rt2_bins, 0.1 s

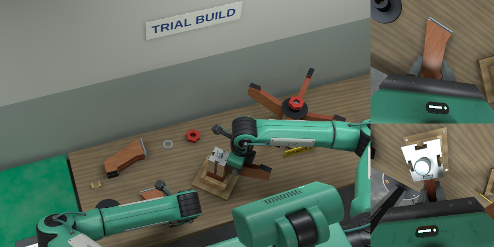R 521 -134 911, 0 0 -100, 71 -71 0, 18. L 493 112 820, 43 17 -89, 36 -93 -1, 49. Base. Camera -244 327 2368, 55 -20 -81, -32 -95 2

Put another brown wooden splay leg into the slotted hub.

0 128 128 130 128 128 128 158 127 128 138 124 128 128 163 128 128 128
